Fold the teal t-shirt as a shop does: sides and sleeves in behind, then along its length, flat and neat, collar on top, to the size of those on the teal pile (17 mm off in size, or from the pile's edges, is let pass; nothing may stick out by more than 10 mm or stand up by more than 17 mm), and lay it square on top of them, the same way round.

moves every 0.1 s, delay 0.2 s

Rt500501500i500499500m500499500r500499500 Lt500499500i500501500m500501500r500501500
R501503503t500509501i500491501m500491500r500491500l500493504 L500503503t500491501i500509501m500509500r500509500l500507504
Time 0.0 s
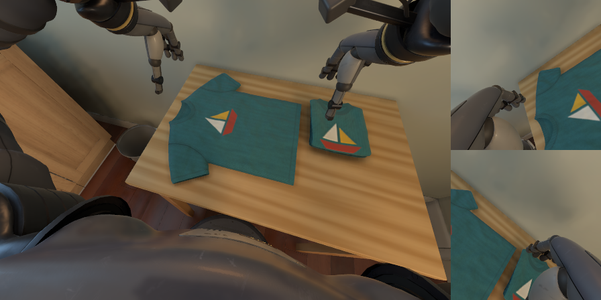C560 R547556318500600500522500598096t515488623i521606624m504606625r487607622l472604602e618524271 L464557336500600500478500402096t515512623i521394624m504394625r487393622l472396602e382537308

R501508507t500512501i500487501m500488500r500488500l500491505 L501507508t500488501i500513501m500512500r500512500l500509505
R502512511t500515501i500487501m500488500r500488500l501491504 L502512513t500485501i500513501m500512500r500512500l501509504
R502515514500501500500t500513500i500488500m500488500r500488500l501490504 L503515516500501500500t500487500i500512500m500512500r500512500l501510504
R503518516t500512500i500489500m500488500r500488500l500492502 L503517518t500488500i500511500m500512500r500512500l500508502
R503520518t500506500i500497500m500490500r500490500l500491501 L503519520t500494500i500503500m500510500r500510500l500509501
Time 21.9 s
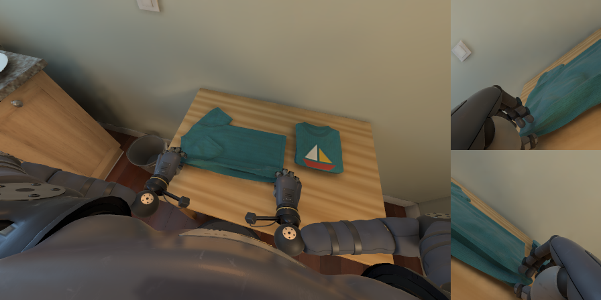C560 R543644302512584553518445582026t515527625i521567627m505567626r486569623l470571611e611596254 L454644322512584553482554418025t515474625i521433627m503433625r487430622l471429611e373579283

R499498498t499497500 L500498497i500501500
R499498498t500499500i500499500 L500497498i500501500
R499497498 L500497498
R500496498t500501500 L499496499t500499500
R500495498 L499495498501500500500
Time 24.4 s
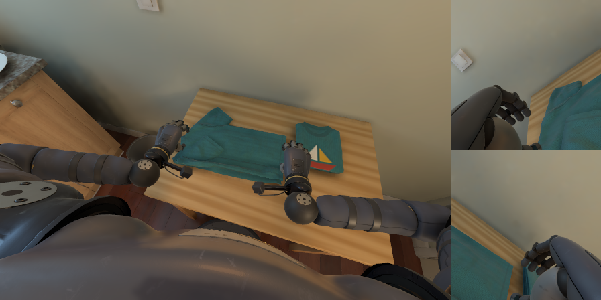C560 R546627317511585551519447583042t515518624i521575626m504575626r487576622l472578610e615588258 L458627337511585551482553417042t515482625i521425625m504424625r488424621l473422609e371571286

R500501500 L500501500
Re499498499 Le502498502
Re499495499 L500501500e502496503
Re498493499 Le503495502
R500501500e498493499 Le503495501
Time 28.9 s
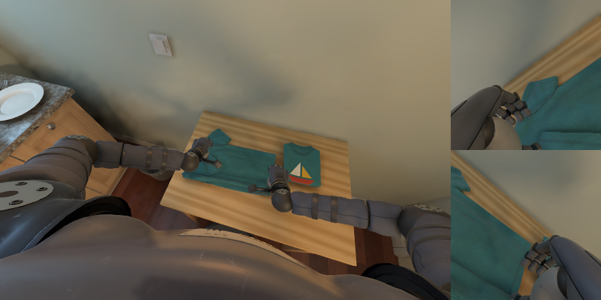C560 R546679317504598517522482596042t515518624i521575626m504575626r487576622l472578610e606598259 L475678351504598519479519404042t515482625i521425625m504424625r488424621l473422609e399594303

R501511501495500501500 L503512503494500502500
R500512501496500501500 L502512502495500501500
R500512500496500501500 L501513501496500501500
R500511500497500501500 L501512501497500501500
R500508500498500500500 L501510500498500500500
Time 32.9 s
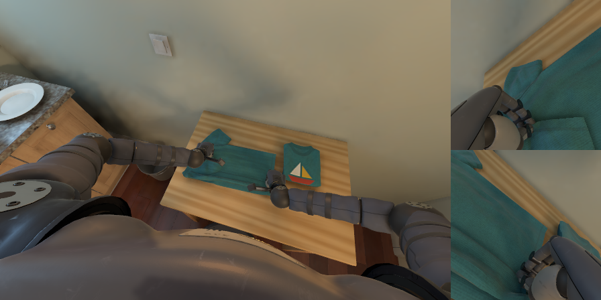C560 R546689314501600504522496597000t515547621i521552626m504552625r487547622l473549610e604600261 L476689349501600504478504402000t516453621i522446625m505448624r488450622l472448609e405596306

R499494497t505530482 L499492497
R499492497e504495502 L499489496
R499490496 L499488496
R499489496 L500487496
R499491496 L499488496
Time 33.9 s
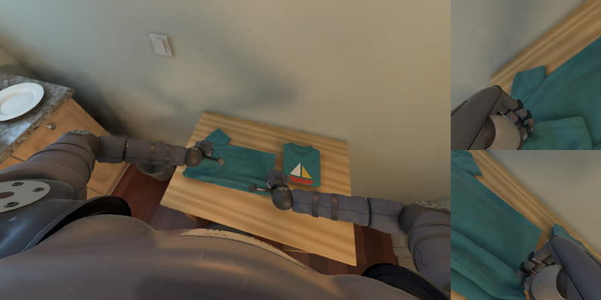C560 R545682311501600504522496597000t515547621i522552626m504552625r487547622l473549610e607597261 L475680346501600504478504402000t516453621i522445625m505451623r488452622l473450609e401592306

R499500500
R499499500t505528483i497478489m501489494 L500499499
R500497500t503514492i498490495m500499497r499509501l498507501 L499494498499500500500
R500494500499500501500t500487502i500514501m500516500r499520502l497521502 L499489497
R500493500t500468504i500523500m500521501r500529501l500528500 L499485496
R500492500t500467504m500523501r501519500 L499484495499500500500
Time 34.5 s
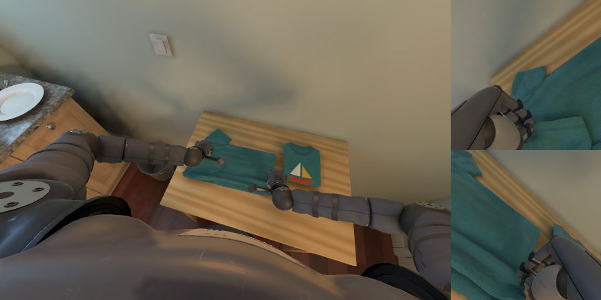C560 R545681311501600504522496597000t515547621i521552626m504552625r487550622l472551610e607597260 L475679346501600503478503402000t516453621i522445625m505451623r488452622l473450609e400592306

R500490499499500500500t500479501i500515499m500514500r501509498 L498482494e493489503
R500490499r501505498l501506499 L498481492499500500500
R500490499499500500500r500504499 L498480490498500501500
R500491498r500503500 L498480489
R500491498499500500500 L497480486498500500500
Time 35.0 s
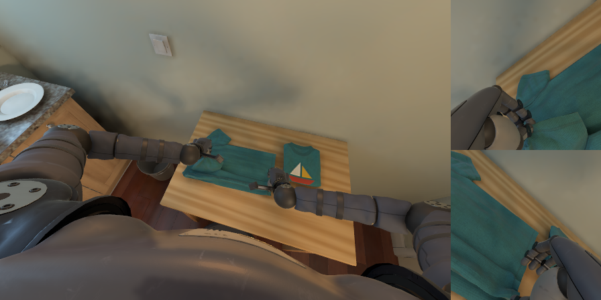C560 R545677311500600502522498597049t515515624i521578625m504579625r487577622l472580610e609595261 L474670343501600502478502402000t516453621i522445625m505451623r488452622l473450609e396587306

R499492498e503494504 L496480485498500500500
R499493498499500500500e502495504 L496480483498500501500
R499494498 L496481481498500501500
R500495498 L496482479497500500500
R500495497 L496484479497500500500
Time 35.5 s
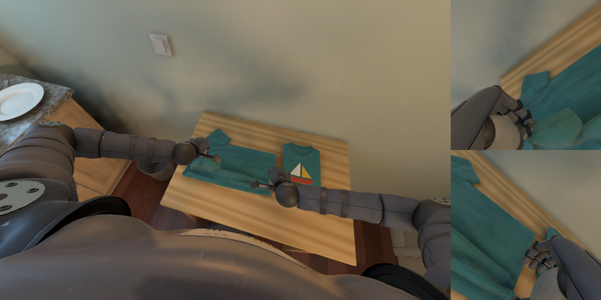C560 R545672310500600500522500598050t515514624i522579625m504580625r487580622l473582609e610593261 L472659335499600499478499402000t516452621i522445625m505451623r488452622l473450609e391582305

R499495496 L495487479498500501500e493493498
R499496496 L495489479498500501500
R500497497 L496491480
R499498497 L496492481498500500500
R499498497 L496494482498500500500
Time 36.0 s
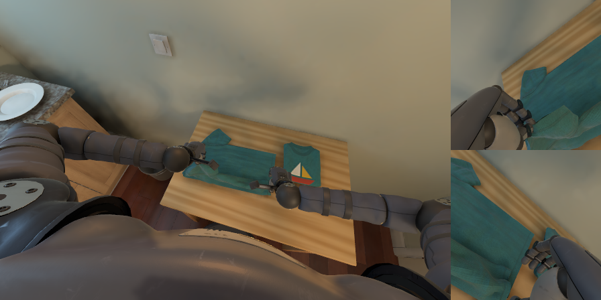C560 R544670309500600500522500597050t515514624i522579625m504580625r487580622l473582609e611592261 L470651324499600495478495403000t516452621i522445625m505451623r488452622l473450609e387579303

R499499497 L497495484
R500500497 L497496486499500501500
R499500497 L497497489
L498499494499500500500
R500500500
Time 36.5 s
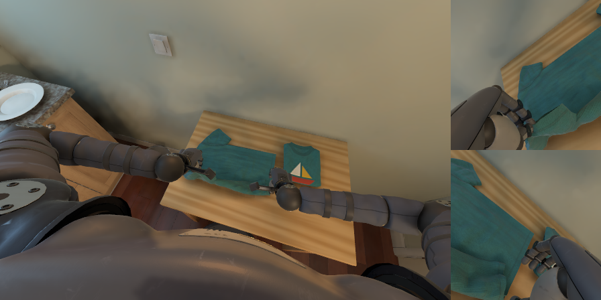C560 R544669307500600500522500598050t515514624i522579625m504580625r487580622l473582609e611592260 L468648315498600492479492403000t516452621i522445625m505451623r488452622l473450609e385579301

hold
hold
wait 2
R498503503499500500500
R496506507498500501500
R494509511497500501500
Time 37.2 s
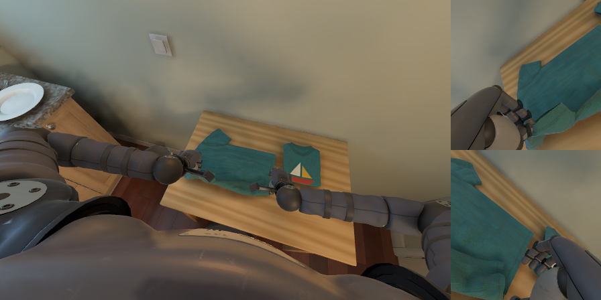C560 R544669307500600500522500598050t515514624i522579625m504580625r487580622l473582609e611592260 L468648313498600492479491403000t516452621i522445625m505451623r488452622l473450609e384579300

R494511512496500501500
R493512513495500501500
R493512514495500501500
R493512514496500501500
R493512513496500501500e489501513
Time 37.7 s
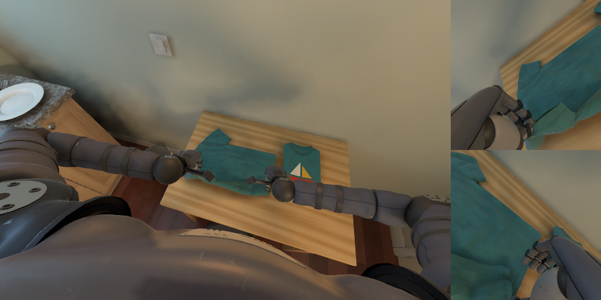C560 R541674312499600494522506597050t515514624i522579625m504580625r487580622l473582609e607594264 L468648313498600492479491403000t516452621i522445625m505451623r488452622l473450609e384579300

R495510511497500501500
R496507509498500501500
R498504505
R499501501499500500500
hold
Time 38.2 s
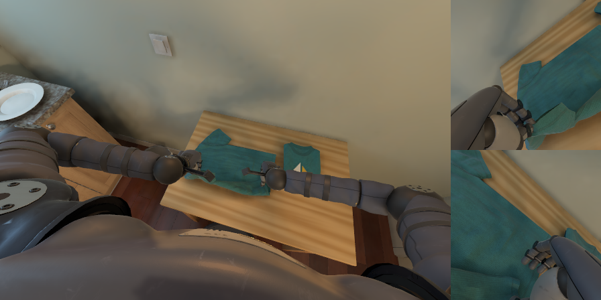C560 R538679318497599487522513597050t515514624i522579625m504580625r487580622l473582609e602595270 L468648313498600492479491403000t516452621i522445625m505451623r488452622l473450609e384579300

hold
R500503499502498500500
R500507498503496499500
R500510497504496499500
R499511497506495499500
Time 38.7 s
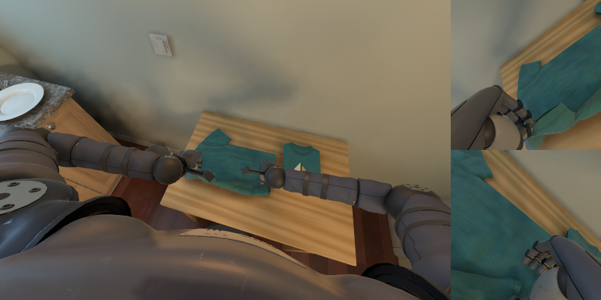C560 R537680318497599487521513597050t515514624i522579625m504580625r487580622l473582609e601595270 L468648313498600492478491403000t516452621i522445625m505451623r488452622l473450609e384579300

R500511497506494499500
R500511497506494500500
R500510497505495500500
R500508497504496499500
hold
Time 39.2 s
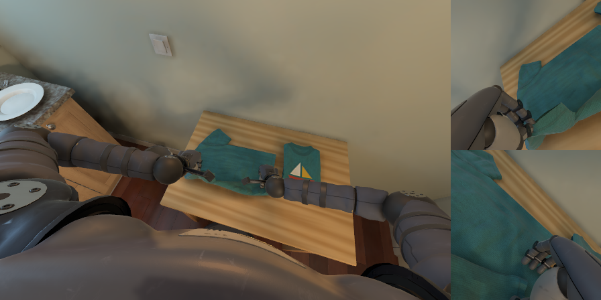C560 R538686318499600495513505599050t515514624i522579625m504580625r487580622l473582609e601598267 L468648313498600492479491403000t516452621i522445625m505451623r488452622l473450609e384579300

R499501499
hold
hold
Rt500502500i499499500m500498500r500498500l500499500
Rt500506500i499495500m500495500r500495500l500496500
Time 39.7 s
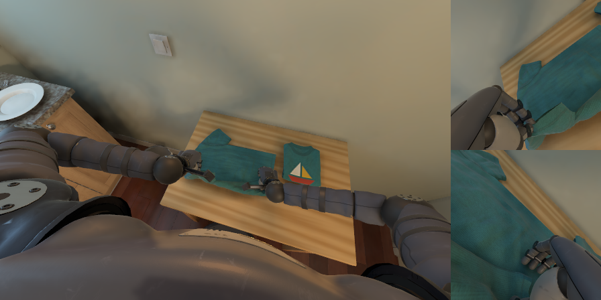C560 R537688317500600500508500600050t515514624i522579625m504580625r487580622l473582609e601600265 L468648313498600492479491403000t516452621i522445625m505451623r488452622l473450609e384579300

Ri500495500m500495500r500495500
Rt500505500i500495500m500495500r500495500l500496500
Rt500504500i500496500m500495500r500495500l500496500
Rt500504500i500496500m500495500r500495500l500496500
Rt500504500i500496500m500495500r500495500l500496500
Rt500504500i500496500m500495500r500495500l500496500
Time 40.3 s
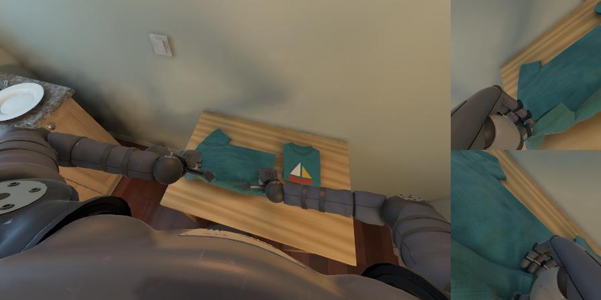C560 R537688317500600500508500600037t515520624i521572625m504572625r487572622l473576609e601600265 L468648313498600492479491403000t516452621i522445625m505451623r488452622l473450609e384579300

Rt500504500i500496500m500495500r500495500l500495500
Rt500505500i500496500m500495500r500495500l500495500
Rt500505500i500496500m500495500r500495500l500495500
Rt500505500i500496500m500495500r500495500l500495500
Rt500505500i500496500m500495500r500495500l500495500
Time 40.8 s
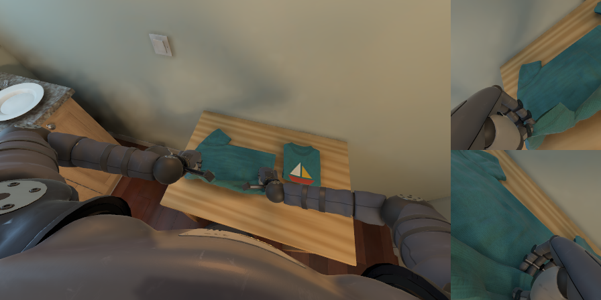C560 R537688317500600500508500600024t515526625i521566625m504564625r487564622l472569609e601600265 L468648313498600492479491403000t516452621i522445625m505451623r488452622l473450609e384579300

Rt500505500i500495500m500495500r500495500l500494500
Rt500505500i500495500m500495500r500495500l500494500
Rt500505500i500495500m500495500r500495500l500494500
Rt500505500i500495500m500494500r500495500l500494500
Rt500506500i500495500m500494500r500494500l500494500
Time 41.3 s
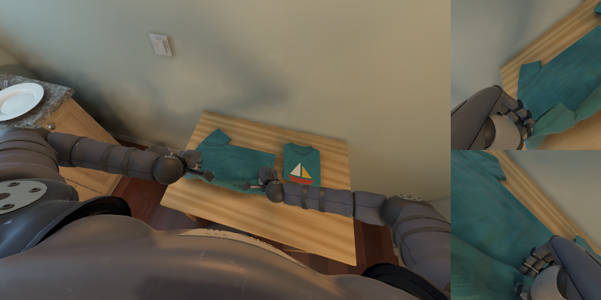C560 R537688317500600500508500600009t515534625i521559625m504556626r487556622l472560609e601600265 L468648313498600492479491403000t516452621i522445625m505451623r488452622l473450609e384579300

Rt500506500i500495500m500494500r500494500l500494500
Rt500508499i500494499m500495499l500494500
Rt500509499i500493499
Rt500509498i500496499
Rt502525490i499488495m501491495
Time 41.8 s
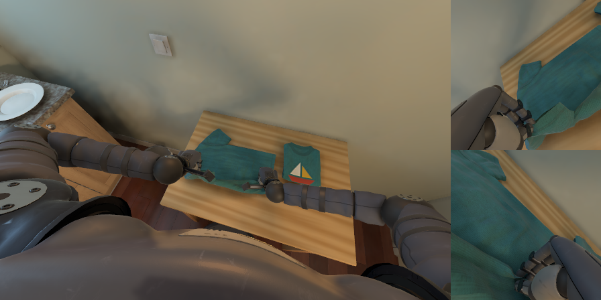C560 R537688317500600500508500600000t515537626i521553626m504550627r487548622l472551610e601600265 L468648313498600492479491403000t516452621i522445625m505451623r488452622l473450609e384579300

Rt504539480i498479491m502487493
Rt505545473i497475487m502485491
Rm503487493
R500501499
Rt505543475
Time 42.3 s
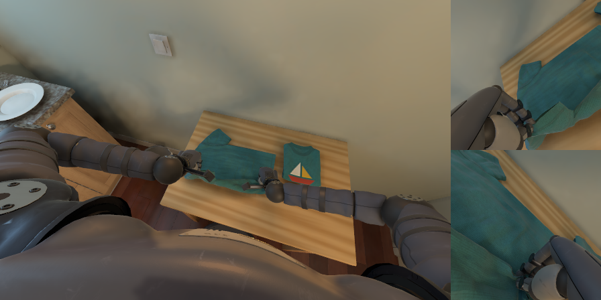C560 R537688317500600500508500600000t515541625i521554627m502547625r487547622l472549610e601600265 L468648313498600492479491403000t516452621i522445625m505451623r488452622l473450609e384579300

R500500499
R500500499t505542475
R500500499
R500500499
R499500499
R499500498
hold
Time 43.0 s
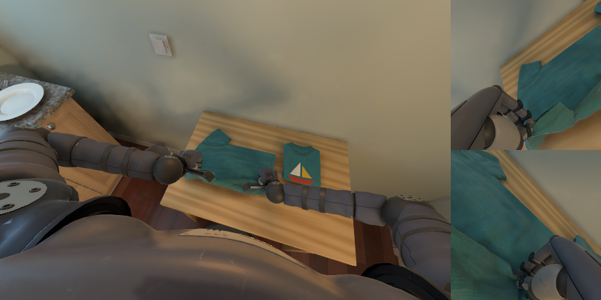C560 R537688316500600500508500600000t516542625i522554627m503548626r487547622l472549610e601600265 L468648313498600492479491403000t516452621i522445625m505451623r488452622l473450609e384579300

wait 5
Rm502487492
hold
hold
R501496498500501500500e502497502 L500500499
R502492497
R503489496500502500500 L500500498
R503487495500503500500 L500500498
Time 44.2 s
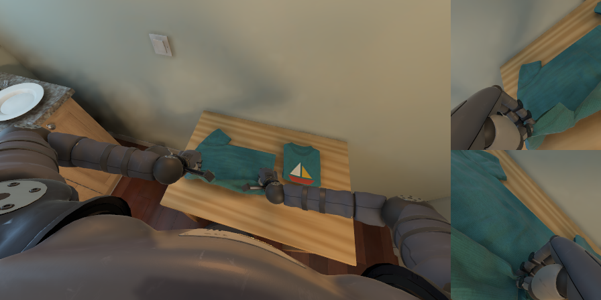C560 R537688315500600500509500600000t516542625i522554627m504548626r487547622l472549610e601599265 L468648313498600492479491403000t516452621i522445625m505451623r488452622l473450609e384579300

R503486493500503500500 L500500498
R503487491500503500500 L500500498
R504488489500503500500 L500501498
R505489488500503500500 L499501498
R505489486500503500500 L499501498
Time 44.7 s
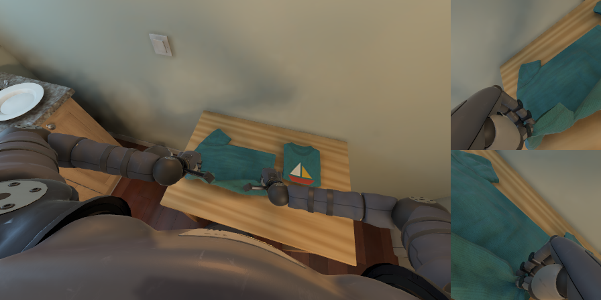C560 R539681312500600500513500599000t516542625i522554627m504548626r487547622l472549610e604597263 L467648312498600492479491403000t516452621i522445625m505451623r488452622l473450609e384579300

R506490483500503500500e509495493 L500500497
R506492481500503500500 L500500497
R506494481500504500500 L500501498
R504497480499503500500 L499501498
R502499481498502500500 L499501498
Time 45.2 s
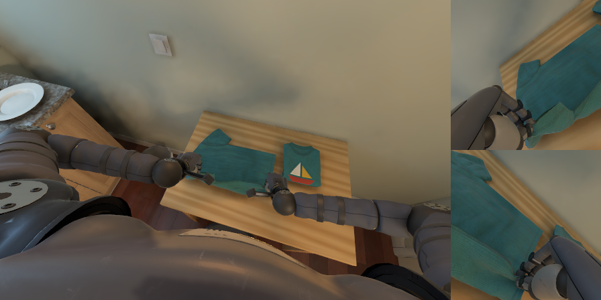C560 R542675304500600500519500598000t516542625i522554627m504548626r487547622l472549610e609595259 L467648311498600492478491403000t516452621i522445625m505451623r488452622l473450609e384580299

R500501483497501501500 L499500498
R499503484496500501500 L500500498
R499504486496500501500 L500501498
R499504487497500500500e501500499
R499504488497500500500 L499500499
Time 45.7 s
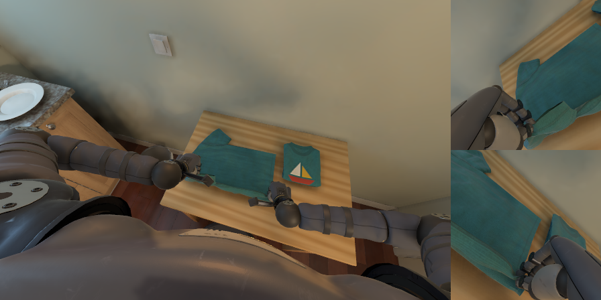C560 R543675294499600496522504597000t516542625i522554627m504548626r487547622l472549610e611596254 L467648310498600492479491403000t516452621i522445625m505451623r488452622l473450609e384580299

R498504491
R499503495498500501500
hold
R500500500500500500500
hold
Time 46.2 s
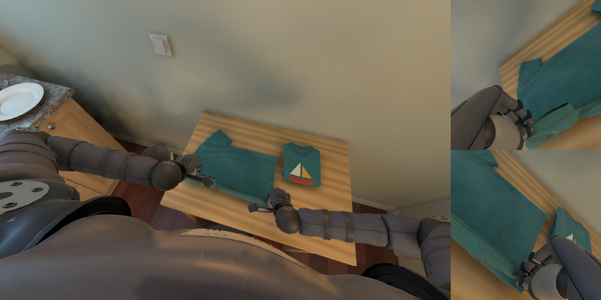C560 R542677289498600492522509597000t516542625i522554627m504548626r487547622l472549610e611597253 L467649309498600492478491403000t516452621i522445625m505451623r488452622l473450609e383580299

L500500500
hold
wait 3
R501500501499500500500 L502501504499500501500
R501500503498500500500 L503501510498500501500
R502500504497500501500 L504501514497500500500e504495508
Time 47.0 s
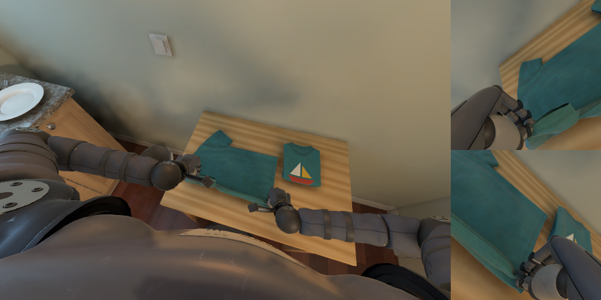C560 R542677289498600492522509597000t516542625i522554627m504548626r487547622l472549610e611597253 L467649309498600492479491403000t516452621i522445625m505451623r488452622l473450609e383580299

R501500505497500501500 L504503515497500500500e504494509
R501500505497500501500 L504504517497500501500
R501501505497500501500 L504505518496500501500
R502501505496500501500 L505506519496500501500
R502501506495500501500 L506508521496500501500
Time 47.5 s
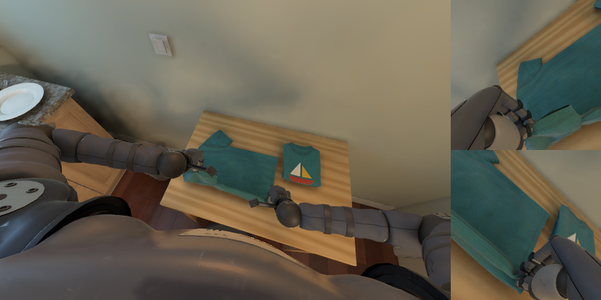C560 R542677290497599487522514597000t516542625i522554627m504548626r487547622l472549610e611595254 L469650316497599487479486403000t516452621i522445625m505451623r488452622l473450609e386578303

R502502507495500501500 L506510522495500501500
R502503507495500501500 L506511523495500501500
R502503506495500501500 L505514524495500501500
R502504507495500501500 L505517524495500501500
R502505507495500501500 L505519523495500501500e516503511
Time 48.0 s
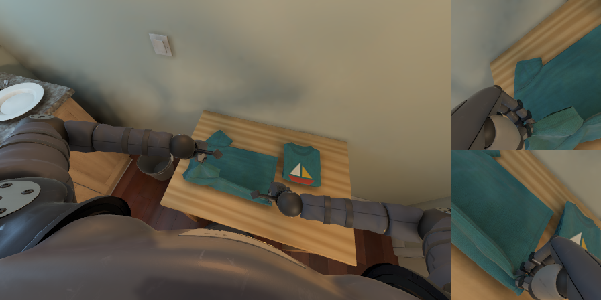C560 R543678293495597478521522595000t516542625i522554627m504548626r487547622l472549610e611594257 L472655327495597478479477405000t516452621i522445625m505451623r488452622l473450609e391579307

R502505507494500501500 L506520522495500501500e517503511
R502505507495500501500 L505522520495500501500e517506509
R502505506496500501500 L505522518496500501500e517508507
R502505505496500501500 L504522516496500501500e516508506
R501505505496500501500 L503522514496500501500e516508505
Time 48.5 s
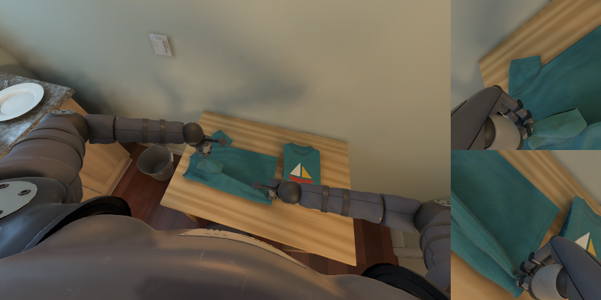C560 R544681297493595469521532592000t516542625i522554627m504548626r487547622l472549610e610592261 L474665339493595468480467408000t516452621i522445625m505451623r488452622l473450609e399581313

R501506505496500501500 L502521511497500501500e515508504
R501505504496500501500 L503519509498500501500
R501505503 L502518506498500500500
R501505502498500500500 L502516505498500500500
R501504501 L501514504
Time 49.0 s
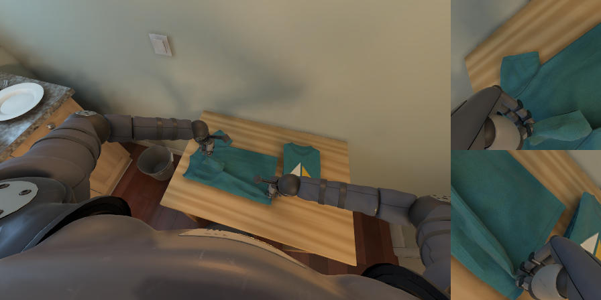C560 R545684299491592462520539590000t516542625i522555627m504548626r487547622l472549610e609592263 L476677346491592462480461410000t516452621i522445625m505451623r488452622l473450609e408585315

R500503502499500500500 L501512503499500500500
R500503502499500501500 L500511502
R500503501e499498504 L501509502
hold
L500501500
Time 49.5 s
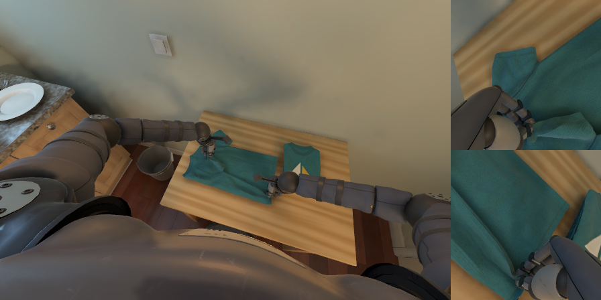C560 R545686300491591459520542589000t516542625i522555627m504548626r487547622l472549610e608593264 L477684348491591459480458411000t516452621i522445625m505451623r488452622l473450609e413589315

L499500500500500501500
hold
hold
L500494498501500499500
L499489496502500499500
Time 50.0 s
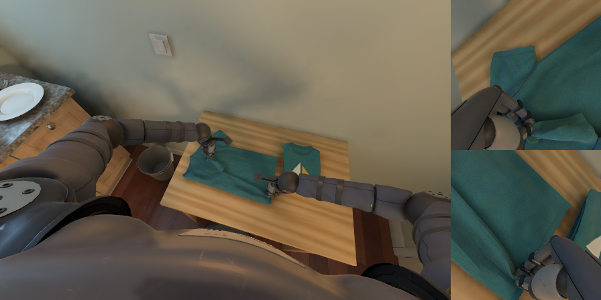C560 R545686300490591459520542589000t516542625i522555627m504548626r487547622l472549610e608592265 L477686348490591459480458411000t516452621i522445625m505451623r488452622l473450609e414590315

R500500500 L498486494502500499500
L498485493502500499500m500507497
L498483492503500500500
L498482490504500500500i497524489
L497481488504500499500r500501500l500501500e486490498
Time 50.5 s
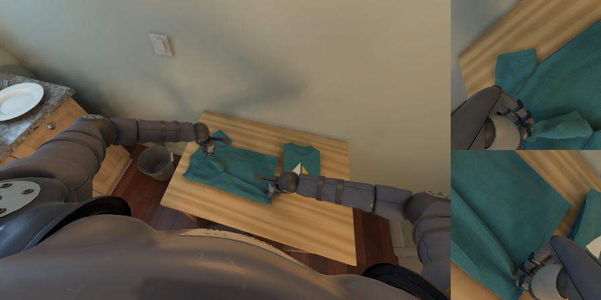C560 R545686300490591459520542589000t516542625i522555627m504548626r487547622l472549610e608592265 L476680346492592462480461410000t516452621i522445625m504451623r488452622l473450609e409587315

L496481487504500499500t505471482
L496479485504500499500i497524488m501506497
L496478483504500499500
L495477479505500499500
L494475475505500499500
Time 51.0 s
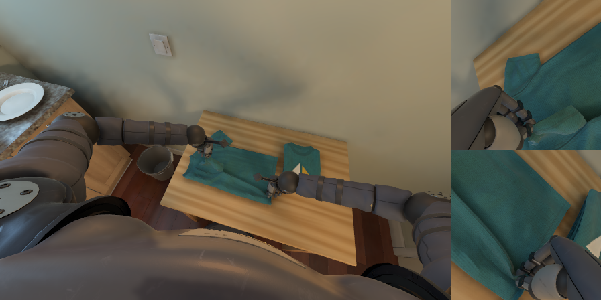C560 R545687300490591459520542589000t516542625i522555627m504548626r487547622l472549610e608592265 L475670340493595469479469407000t516452621i522445626m504452623r488453622l473451609e401583313

L493475472506500499500
L493476470506500499500
L493480469506500498500
L493485470505500498500e487496490
L494491471504500499500
